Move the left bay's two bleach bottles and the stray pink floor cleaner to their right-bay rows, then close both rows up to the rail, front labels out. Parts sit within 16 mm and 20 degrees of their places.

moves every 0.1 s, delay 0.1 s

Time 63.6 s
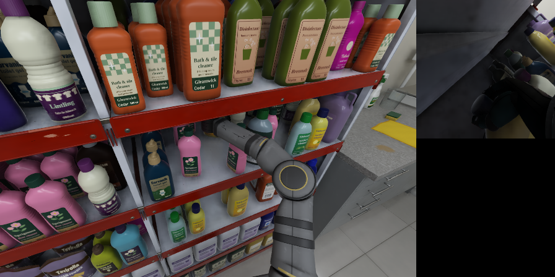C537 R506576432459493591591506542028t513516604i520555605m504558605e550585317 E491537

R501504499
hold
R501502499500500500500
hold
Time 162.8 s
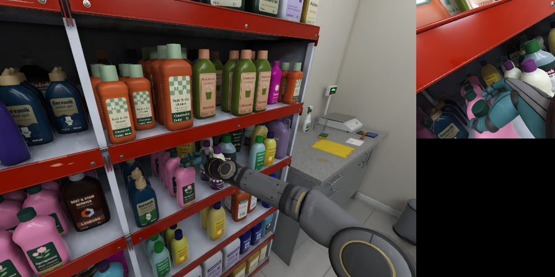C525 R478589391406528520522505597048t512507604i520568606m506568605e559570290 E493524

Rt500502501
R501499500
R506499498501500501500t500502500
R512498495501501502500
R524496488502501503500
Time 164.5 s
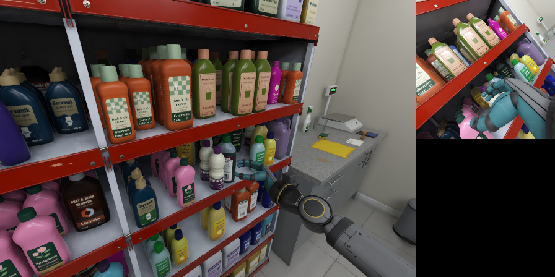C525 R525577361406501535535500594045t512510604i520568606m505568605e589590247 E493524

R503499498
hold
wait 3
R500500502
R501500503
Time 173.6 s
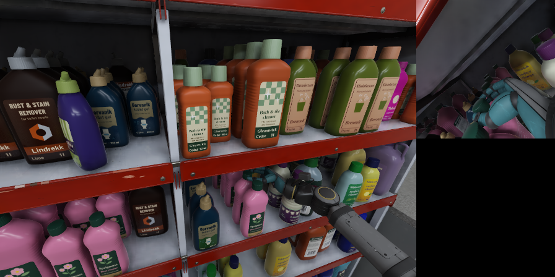C525 R533589370400500500500502600025t513520604i520557605m505557605e597603268 E493524

Rt500499500i500501500m500501500
Rt500499500i500501500m500501500
Rt500499500i500502500m500502500
Rt500498500i500503500m500502500
Rt500495500i500505500m500506500
Rt499495500i500505500
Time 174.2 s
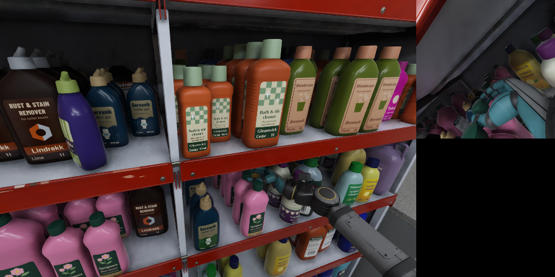C525 R533589370400500500500502600033t514516605i520561605m505561605e597603268 E493524

R500500501t499495500i500504500
Rm500502500
R501500501500501500500t499497499
R503498501
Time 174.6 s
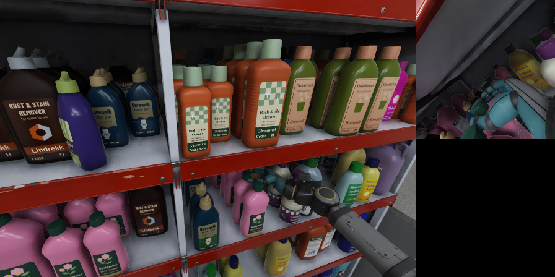C525 R533589370400500500500502600041t513512605i520565605m505565605e597603268 E493524

R507496502500502501500
R513493504500504501500
R518491506501507502500t500500501
R518488508501511503500t500501501
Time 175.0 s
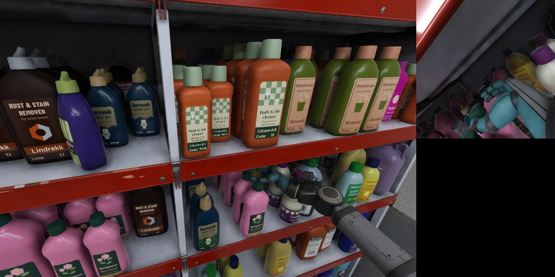C525 R537587371400499505505502600042t512510604i520565605m505565605e597603267 E493524

R516488511501514504500t500502500
R507491515502516504500t500502500
R499496519502516504500
R490503522501513504500t500501500
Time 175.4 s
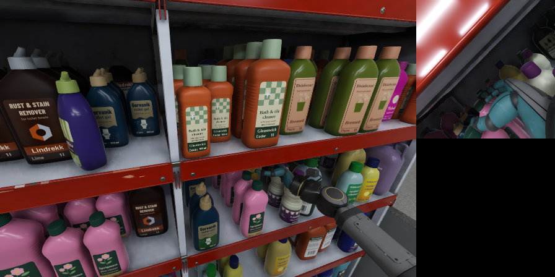C525 R541584377403494524524500597040t512512604i520565605m505565605e597602265 E493524

R485508523501509504500
R485509520500505503500
R488507514
R493503507
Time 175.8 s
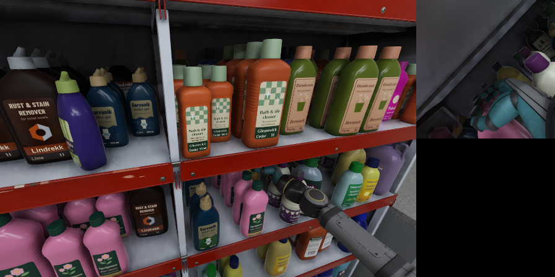C525 R536586384406490531531501595040t512513604i520565605m505565605e597604271 E493524

hold
hold
hold
R497502504499499500500
R492503507498498499500
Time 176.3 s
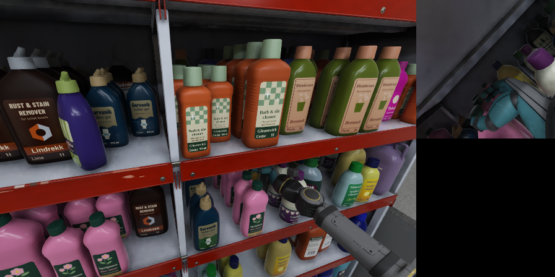C525 R535587385406490531531501595040t512513604i520565605m505565605e597604273 E493524

R485504512496495499500
R480504513495492499500
R482504511495492499500
R487504507497494499500
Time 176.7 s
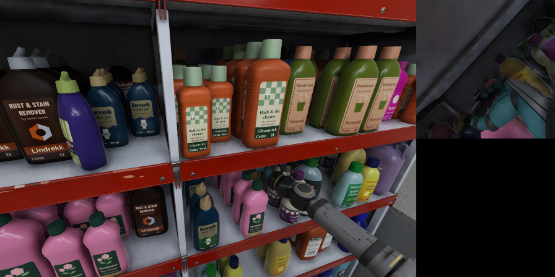C525 R529588389403493524523506597040t512513604i520565605m505565605e594601279 E493524

R493502503
hold
hold
Rt500503500i500498500m500497500
Rt500505500i500496500m500495500
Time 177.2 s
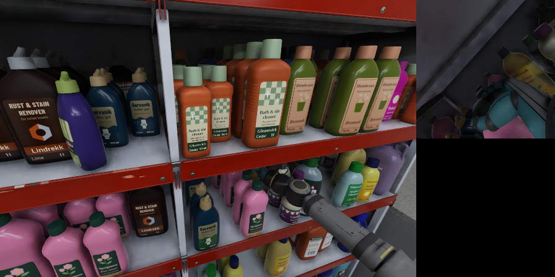C525 R527589390403493521521507598039t513513604i520565605m505565605e593601280 E493524

Ri500496500m500495500
Rt500504500i500496500m500495500
Rt500504500i500496500m500495500
Rt500504500i500496500m500499500
Rt500499500i500496500
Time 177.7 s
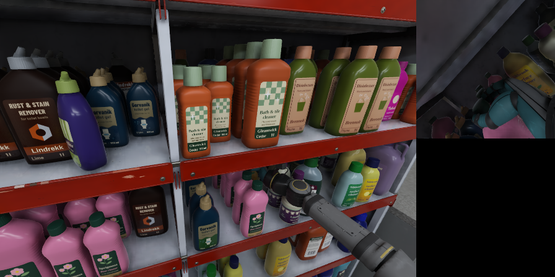C525 R527589390403493521521507598029t513517605i520558605m505560606e593601280 E493524

Rt500503500i500499500m500497499
Rt501510498i500497499m500493498
Rt502517496i499494498m500491497
R499499500t502518495i499493498m500491497
R500496500t501518495i499492498m499490497
R500493500
R501493499t502517496
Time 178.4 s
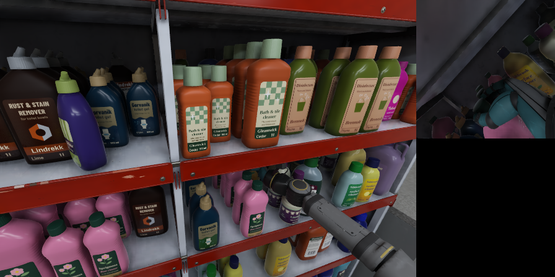C525 R527588389403494521521507598025t511520604i520558605m505559605e593600280 E493524

R501495497500499500500t504517496
R502498493
R503498489
R504498487500499500500
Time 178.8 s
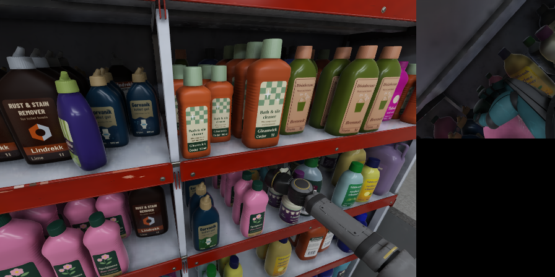C525 R528587387402494521520507598025t511520604i520558605m504558605e594600278 E493524

R503498487
R502498490
R502499494
R501502497500499500500
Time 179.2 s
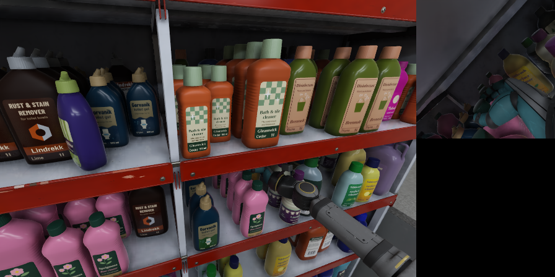C525 R529587383402494520520507598025t512520604i520558605m504558605e594599274 E493524

R500506499
R500506500
hold
hold
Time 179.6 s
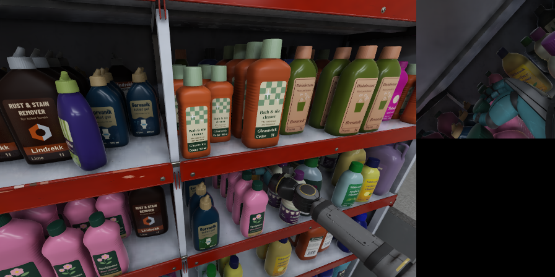C525 R529589383402494519519507598026t512520604i520558605m505558605e595601275 E493524

hold
R500501501t501509498i499496499m500495498
Rt499500500i499500500m500499500
Rt500499500i500501500m500501500
Rt500499500i500502500m500502500
Rt500499500i500503500m500503500
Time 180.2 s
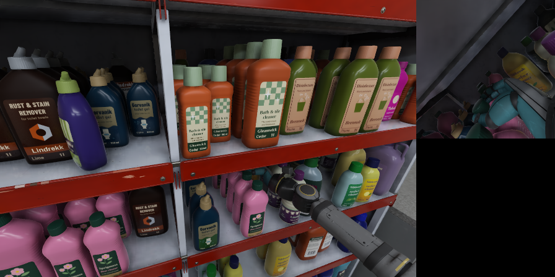C525 R529589383402494519519507598030t513517605i520559605m505560606e595601275 E493524

Rt500498500i500503500m500503500
R500500500t500495500i500505500m500505500
Rt500495499
R500500500t500495499i500503500
hold
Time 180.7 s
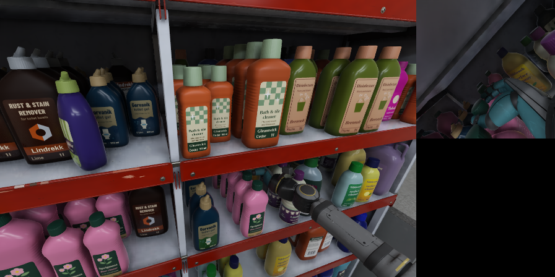C525 R529589383402494519519507598038t513514604i520564605m505565606e595601275 E493524

R502500500500501500500t500497500
R506500500500503500500
R513499500501506499500
R519498500502510498500t500499500i500501500
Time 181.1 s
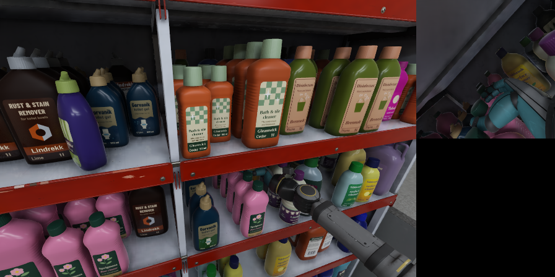C525 R530589383403494521521507598041t513511604i520565605m505565606e595601273 E493524

R522499501502514496500t500500501
R520500505502517494500m501500500
R513502513502517493500t500502500
R504504522500513493500
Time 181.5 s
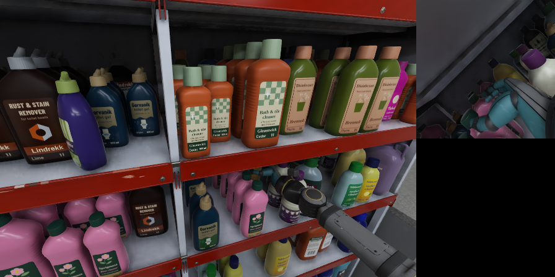C525 R538589385408498538538503592042t513511605i520566605m505565606e594597268 E493524

R495503529497507492500
R488499531495499492500
R484495527495495493500
R485495519495494496500
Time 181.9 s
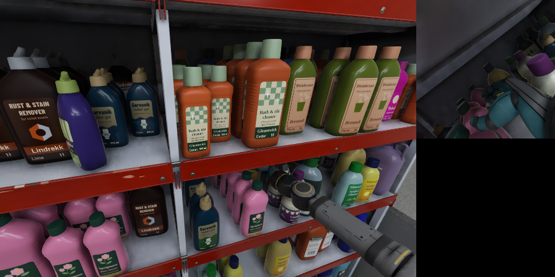C525 R536590395410509544544502590040t513513604i520566605m506565606e588588277 E493524

R490497510497496497500
R495498504
hold
hold
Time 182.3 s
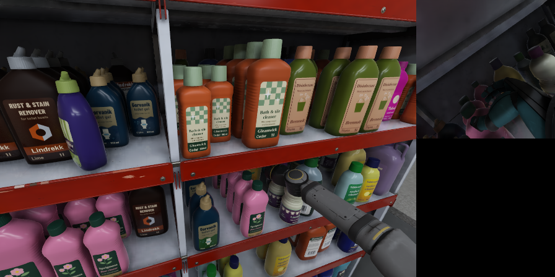C525 R533589398409513539540503592040t513513604i520566605m506565606e585586280 E493524

hold
R496499503498499500500
R491498506497498499500
R483497510497495498500
R478498512497492498500
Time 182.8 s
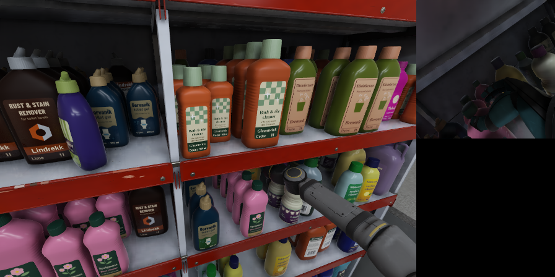C525 R530589400408515537538505592040t513513604i520566605m506565606e582583283 E493524

R479500511497491499500
R485501507498493499500
R492501503499496500500
hold
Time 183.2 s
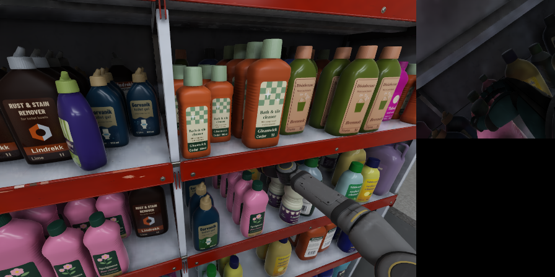C525 R524589403405517527529507595040t513513604i520566605m506565606e579584289 E493524

hold
hold
Rt500505500i500496500m500494499
hold
Ri500496500m500495500
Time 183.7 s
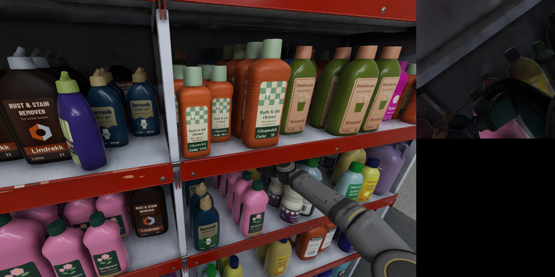C525 R523589403405517526528508596036t513515604i520564605m506563605e579584289 E493524

Rt500504500i500496500m500496500
Rt500504500i500496500m500501500
Ri500496500
Rt500499500i500496500
Rt500503500i500499500m499498500
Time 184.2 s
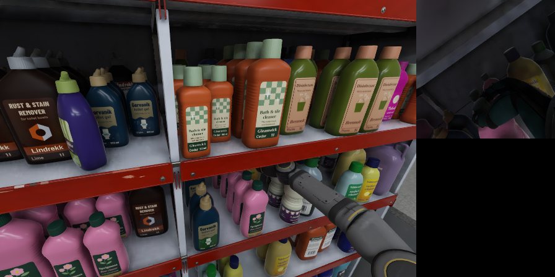C525 R523589403405517526528508596029t513518605i520558605m506562605e579584289 E493524

Rt500510498i500497499m499494499
Rt501517496i499494499m499491498
R500498501t501517495i499493498
R500494501t501517495i499491498m500490497
R501492500t502517495
R501493497
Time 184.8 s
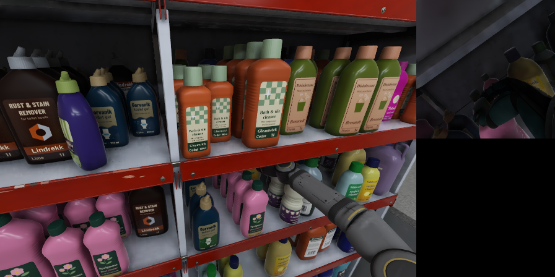C525 R523588403405517526528508596025t512521604i520558605m505560605e579583289 E493524

R502496494501499500500
R503498490
R503498488500498500500
R504497487500498500500
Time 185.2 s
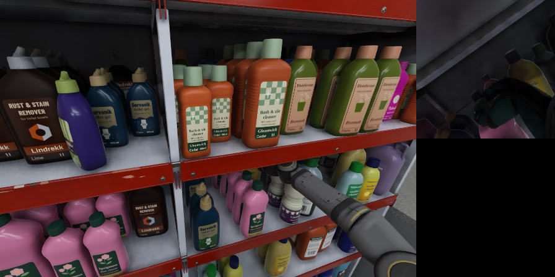C525 R524587400405517526527507596025t511521604i520558605m505560605e580583286 E493524

R503498489500498500500
R503498492
R502501495500499500500
R501505498t504517495
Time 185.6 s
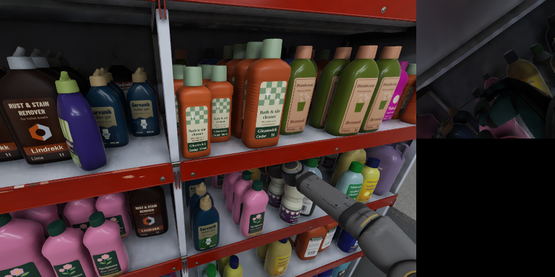C525 R525587397404517524525507596025t512521604i520558605m505560605e582583283 E493524

R500507500
hold
hold
hold
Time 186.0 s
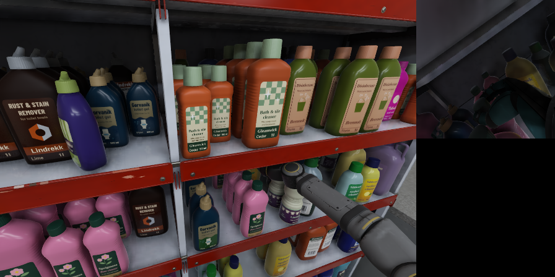C525 R525589397404517523525507597025t513521604i520558605m505560605e582584284 E493524

R500501499t501509498i499496499m500495499
Rt499500500i499500500m500499500
Rt500499500i500501500m500501500
Rt500499500i500501500m500502500
Rt500498500i500502500m500502500
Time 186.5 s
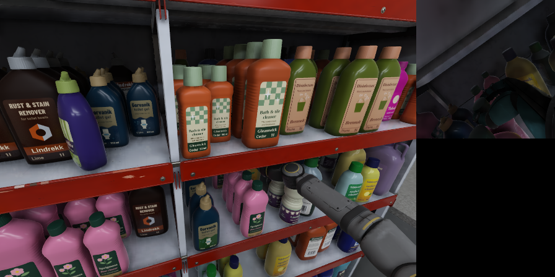C525 R525589396404517523525507597029t513519604i520560605m506561606e582584284 E493524

Rt500497500i500503500m500503500
Rt499493500i500506500m500505500
Rt499493500m500504500
Rt499493500i500503500m500501500
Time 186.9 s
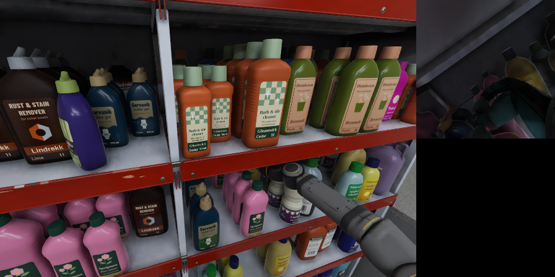C525 R525589396404517523525507597038t513514604i520565605m506566606e582584284 E493524

hold
R502500501t500497500
R505499501500502499500
R510499501500504498500t500499500
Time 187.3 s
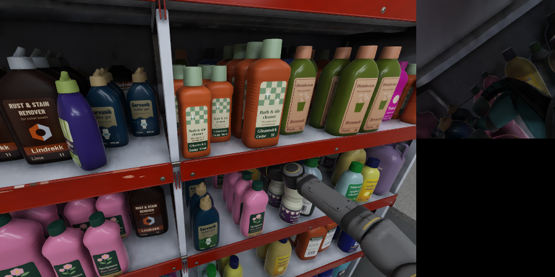C525 R526589396404517524525507596042t512511604i520566605m506566606e582584283 E493524

R516500501500507497500
R521501503500510495500t500501500
R522503507500513493500
R518505513500513493500t500502500
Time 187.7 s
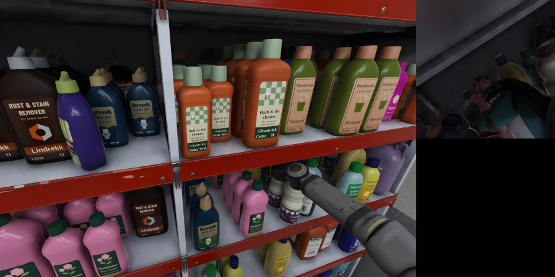C525 R533590398409523535537505593042t512511604i520566605m506565606e580580280 E493524

R509506521500511493500
R498505527500508495500
R488502531500504497500t500501500
R480499531500499500500
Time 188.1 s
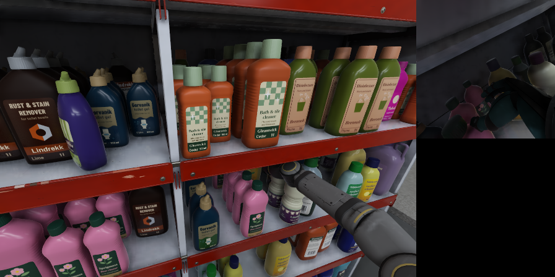C525 R534592407415529544547503588041t513512604i520566605m506565606e574577286 E493524

R475496529500495503500
R477496522500493504500
R482497514500494504500
R490498507501496503500
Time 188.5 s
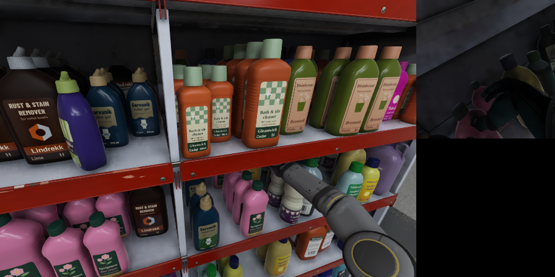C525 R525591415411526537540504592040t513512604i520566605m506565606e571581296 E493524

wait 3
R500500500
hold
R499499500500499500500
R497499501500498501500
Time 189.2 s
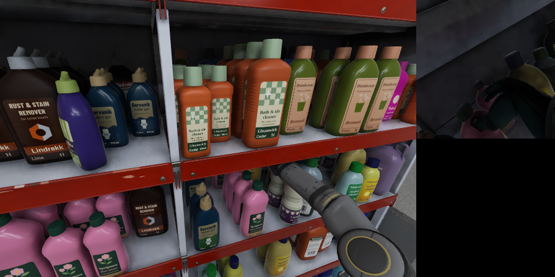C525 R524590416410524536538504592040t513512604i520566605m506565606e571582297 E493524

R493498501500495502500
R488497502499492503500
R484497503499491504500
R481498504499490504500
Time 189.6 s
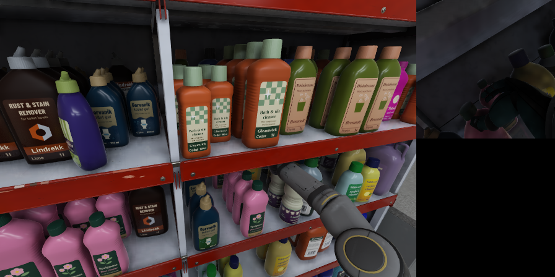C525 R521589416407522530531506595040t513512604i520566605m506565606e571585301 E493524

R483499504500491504500
R488500503500493503500
R493500502
hold
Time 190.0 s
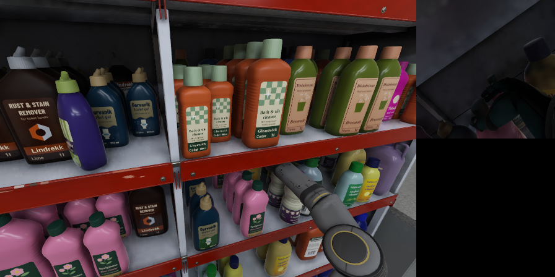C525 R515589417404518520521507597040t513512604i520566605m506565606e569589305 E493524

hold
hold
Rt500505500i500495500m500494500
hold
Rt500505500i500495500m500494500
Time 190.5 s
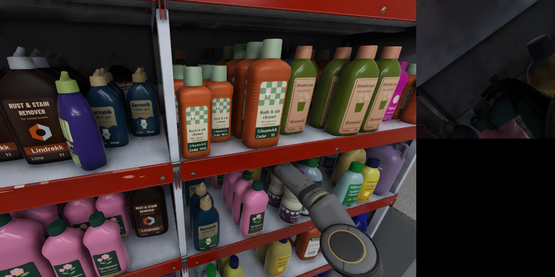C525 R515589417403518519521507598036t513514605i520563605m506563606e569589306 E493524

Rt500504500i500495500m500494500
Rt500504500i500495500m500494500
Rt500499500i500495500m500499499
Rt500499500i500495500
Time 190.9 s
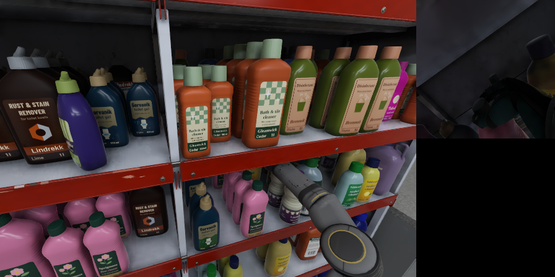C525 R515589417403518519521507598028t513518605i520558605m506558606e569589306 E493524

Rt500504499i500499499m499496498
Rt501513498i499497499m499492498
Rt502519495i499494498m499490497
R500498500t502520495i499493498m500490497
R500494500t501518495i499492498m500489497
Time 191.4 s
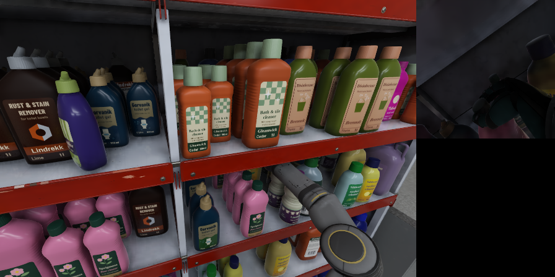C525 R515589417403518519521507598025t513519604i520556605m505557605e569589306 E493524

R501492499
R502493498
R504496495t503517496
R507497493500501500500
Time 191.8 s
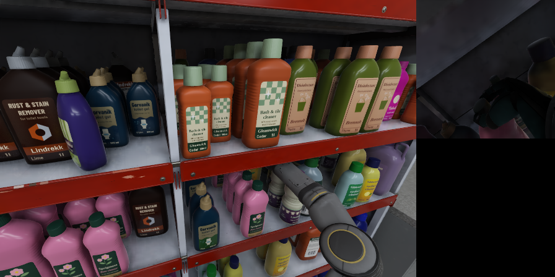C525 R515587417403518519521507598024t511520604i519555605m506557606e569588305 E493524

R510497490
R512497487500501500500
R512498486
R510498487
